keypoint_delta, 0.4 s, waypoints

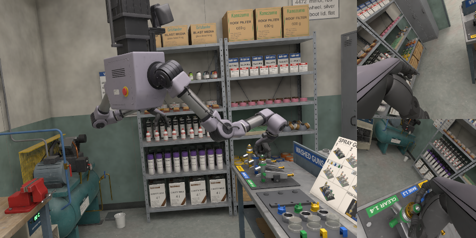R 419 443 1509, 3 100 -2, -45 3 89, 13, tips 15 26 108, 23 66 109, 5 44 74, -11 40 66, -27 38 60. L -141 301 1962, 0 100 0, -76 0 -65, 96, tips 15 12 123, 26 -105 124, 5 -106 125, -16 -106 122, -40 -102 103. Base. Camera 583, -1 13 99, 100 8 0

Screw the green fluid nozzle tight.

R497498501508501517489500488t500500500i500500500m500500500r500500500l500500500 L500500500
